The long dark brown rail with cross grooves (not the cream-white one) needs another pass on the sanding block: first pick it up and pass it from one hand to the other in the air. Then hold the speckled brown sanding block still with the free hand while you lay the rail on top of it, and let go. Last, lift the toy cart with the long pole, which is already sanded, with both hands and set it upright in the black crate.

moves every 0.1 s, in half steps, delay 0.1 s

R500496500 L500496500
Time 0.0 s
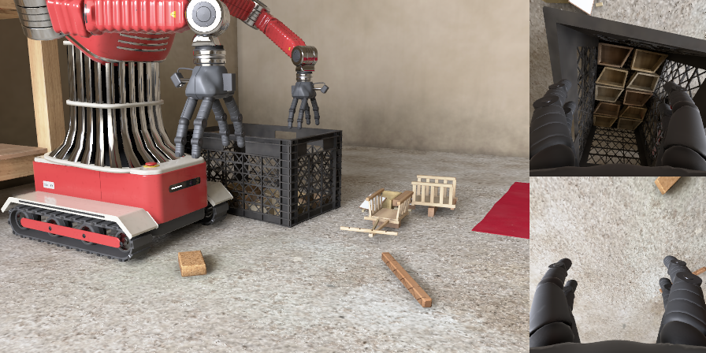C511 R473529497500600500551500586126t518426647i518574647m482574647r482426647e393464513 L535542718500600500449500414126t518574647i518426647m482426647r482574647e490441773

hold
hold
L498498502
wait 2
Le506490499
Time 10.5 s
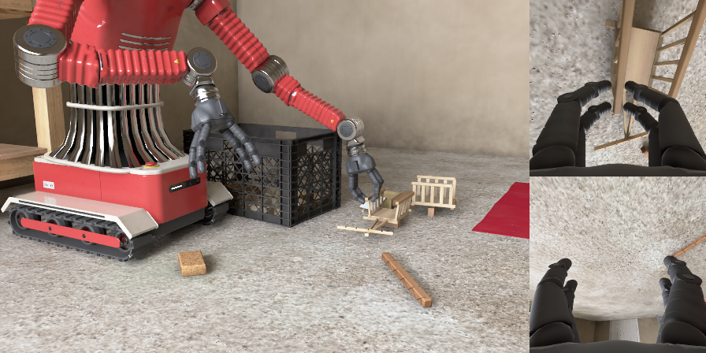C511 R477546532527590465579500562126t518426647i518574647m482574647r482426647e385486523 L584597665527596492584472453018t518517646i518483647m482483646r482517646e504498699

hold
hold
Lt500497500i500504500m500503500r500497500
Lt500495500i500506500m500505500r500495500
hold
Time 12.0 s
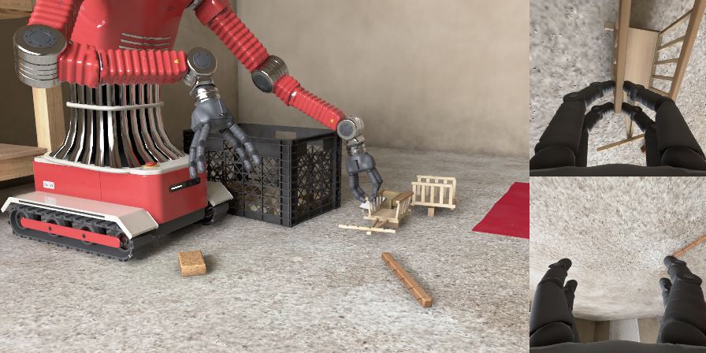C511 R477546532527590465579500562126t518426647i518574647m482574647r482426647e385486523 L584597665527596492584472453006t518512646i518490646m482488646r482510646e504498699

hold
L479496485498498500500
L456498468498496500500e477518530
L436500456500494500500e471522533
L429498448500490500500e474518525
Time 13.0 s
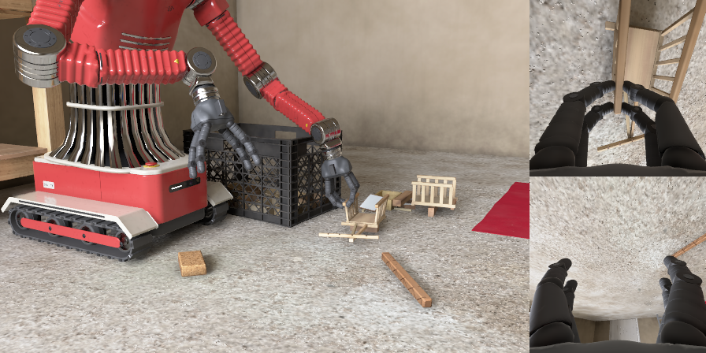C511 R477546532527590465579500561126t518426647i518574647m482574647r482426647e385486523 L559598646529596496589471465006t518512646i518490646m482488646r482510646e496503706

L424496441500480502500e508496479
L426496442500478500500e512494470
L426496442500476500500e514492462
L429496440500474500500e514492454
L427496440500472502500e511492445
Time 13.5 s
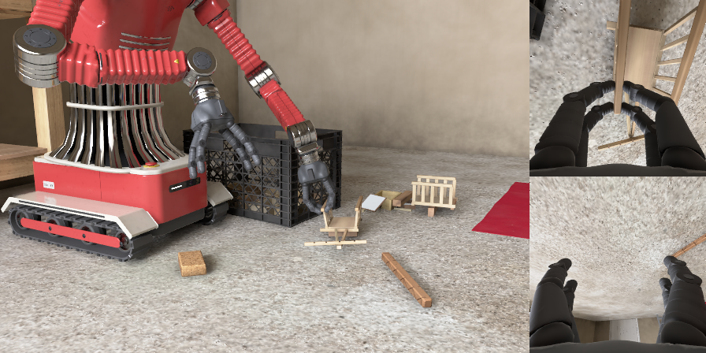C511 R477546532527590465579500562126t518426647i518574647m482574647r482426647e385486523 L540598632529596501594472483006t518512646i518490646m482488646r482510646e499502698

L427496438500470502500e509490437
L429496440500468500500e504488429
L434498443500468500500e499490428
L434496443500468500500e493492427
L441496449500468502500e490490429
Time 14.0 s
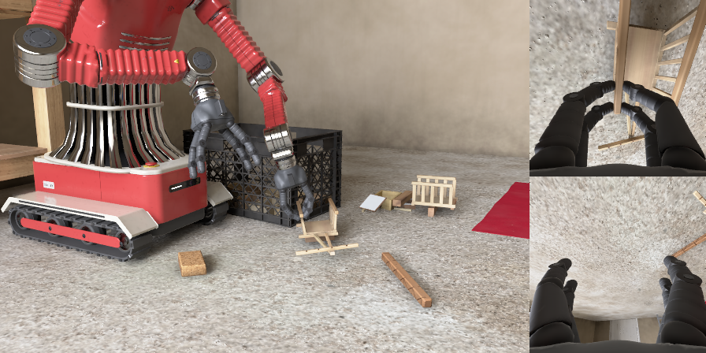C511 R477546532527590465579500561126t518426647i518574647m482574647r482426647e385486523 L523598618528596508596472506006t518512646i518490646m482488646r482510646e500500684

L445496452500468502500e482492431
L447496452500468500500e477492432
L450498455500468500500e470496437
L454496458500468500500
L455496460500468500500
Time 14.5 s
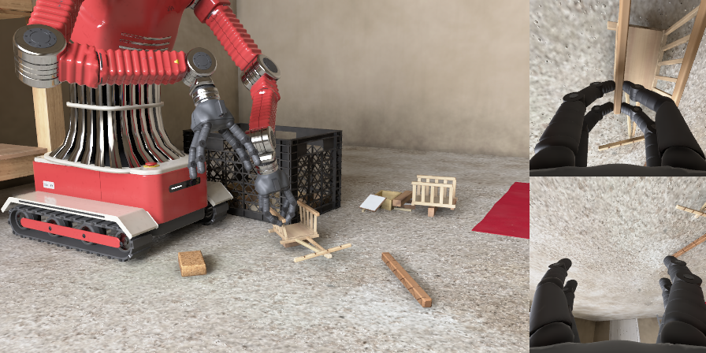C511 R477546532527590465579500562126t518426647i518574647m482574647r482426647e385486523 L508598604524596516589472536006t518512646i518490646m482488646r482510646e493498664

L454496464500468500500
L460496467500468500500
L467496473500474500500
L472496476500478500500i500519492m500519491r500482491
L486498487
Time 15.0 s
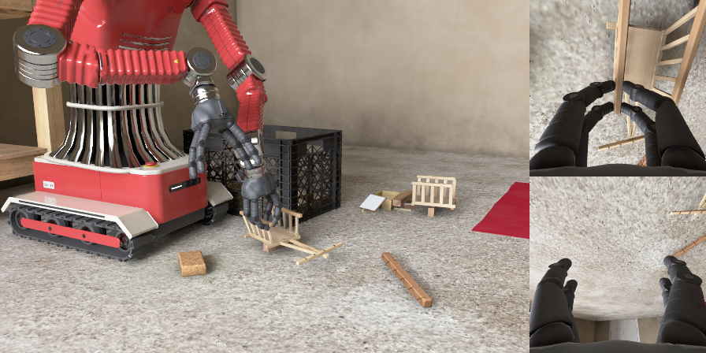C511 R477546532527590465579500561126t518426647i518574647m482574647r482426647e385486523 L498597597519596522578472557006t518512646i518490646m482488646r482510646e485498654

L495498495498496500500
hold
hold
Lt500489496i500515494m500515494r500487494
L500496502t500496498i500505498m500505498r500495498
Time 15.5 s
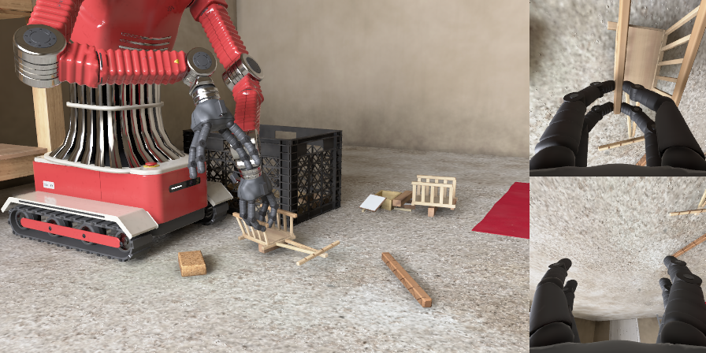C511 R477546532527590465579500562126t518426647i518574647m482574647r482426647e385486523 L496597595517596522574473561006t518512646i518490647m482488646r482510646e483498652

Lt500501500i500499500m500499500r500501500
hold
Li500499500
Lt500501500m500500499r500501500
Lt500503500i500497500m500498500r500503500
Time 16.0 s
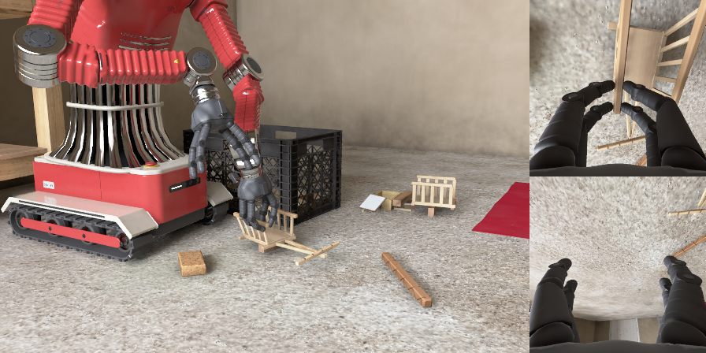C511 R477546532527590465579500562126t518426647i518574647m482574647r482426647e385486523 L496597595518596522574472561010t519514647i518488647m482486647r482512646e483498652

Lt500507500i500491500m500493500r500508500
Lt500511499i500489499m500490500r500511500
Lt500514499i500488499m500488500r500512500
Lt500512499i500488499m500488500r500512500
Lt500510500i500488500m500488500r500512500
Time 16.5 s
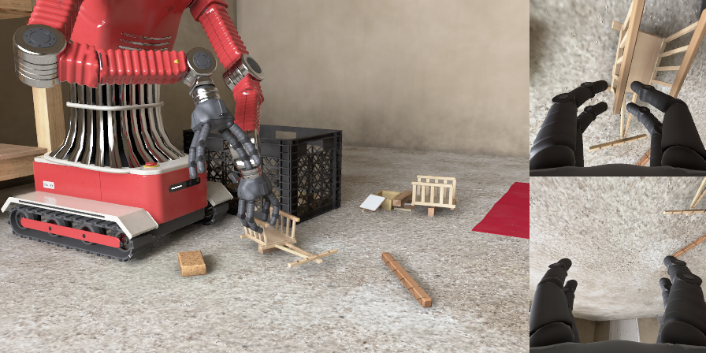C511 R477546532527590465579500562126t518426647i518574647m482574647r482426647e385486523 L496597595518596522574472561036t518528646i518476646m482475646r482523646e483498652

Lt500508500i500488500m500488500r500512500
Lt500509500i500488500m500489500r500512500
Lt500506500
hold
hold
